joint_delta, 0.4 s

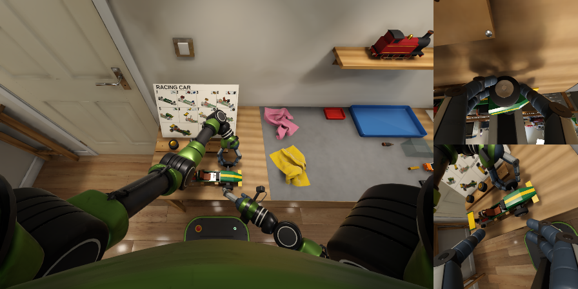R joints -41 -59 140 68 -13 88, 242 -69 991, 55 34 -76, -23 -81 -53, 69, tips 0 -44 145, 12 43 146, -12 42 146. L joints -24 31 45 53 -98 110, 437 -62 841, -59 2 -81, -20 -97 11, 41, tips 0 31 146, 12 -23 146, -12 -32 147. Torso joints 697. Base. Head 0 62. Camera 96 -2 1684, 47 0 -88, 0 -100 0

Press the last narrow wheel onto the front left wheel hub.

R499500500500501500501t500500500i500500500m500500500 L498482529503498513479t500479493i500511496m500523493 B500500500
